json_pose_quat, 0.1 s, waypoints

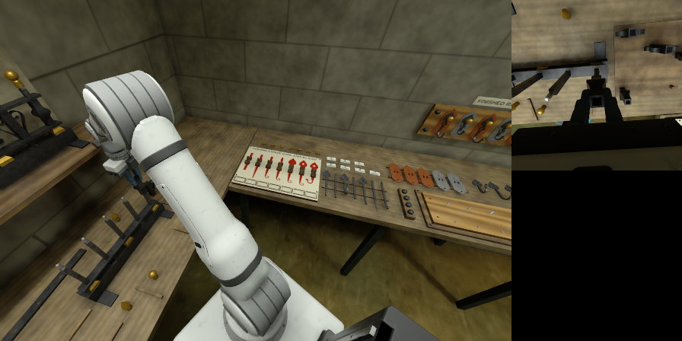R 644 8 230, 0 0 -100, 44 -90 0, 19. Base. Camera -21 89 774, 48 -53 -70, -74 -67 0
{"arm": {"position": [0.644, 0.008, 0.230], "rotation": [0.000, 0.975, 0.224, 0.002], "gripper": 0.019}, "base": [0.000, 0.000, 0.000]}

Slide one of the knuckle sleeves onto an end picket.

{"arm": {"position": [0.644, 0.008, 0.192], "rotation": [0.000, 0.974, 0.224, -0.001], "gripper": 0.000}, "base": [-0.001, 0.000, 0.000]}
